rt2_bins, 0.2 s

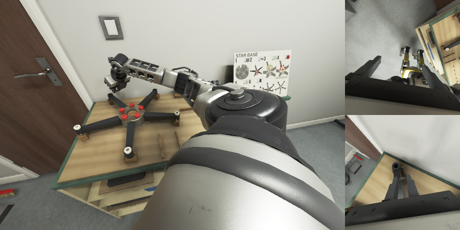R 642 -414 124, 61 -9 -79, -13 -99 0, 22. L 295 235 485, 0 0 -100, 0 -100 0, 110. Base. Head -60 42. Camera 82 -73 449, 37 -64 -67, -87 -50 0

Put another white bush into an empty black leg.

0 148 138 126 129 124 118 255 128 128 128 128 128 128 0 128 128 128 128 128
